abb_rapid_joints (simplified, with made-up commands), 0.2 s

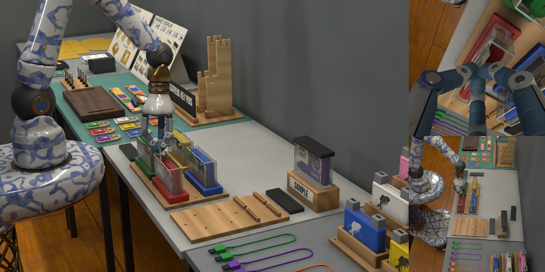R joints -13 16 -16 128 -7 44 2, 372 -48 141, -13 -15 -98, 99 -1 -13, 0, tips 0 -7 147, 6 5 147, -6 5 146. Torso joints 549. Base. Camera -115 -1612 780, 35 87 -35, 92 -39 -4
MoveAbsJ [-13.1,15.7,-16.5,128.2,-6.6,44.1,2.0], v10, fine, tool0;
g_MoveTo 0.0;
Set_thumb [0.0,-7.0,147.0];
Set_index [5.5,4.9,146.6];
Set_middle [-6.2,4.8,145.9];
Set_torso [548.7];
Set_base [0.0,0.0,0.0];

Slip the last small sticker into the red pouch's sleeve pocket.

MoveAbsJ [-14.8,16.7,-16.7,128.5,-8.2,43.0,5.1], v40, fine, tool0;
Set_thumb [0.0,4.2,140.7];
Set_index [-6.8,-4.0,138.4];
Set_middle [4.7,-2.6,138.6];
Set_base [0.1,0.1,0.0];
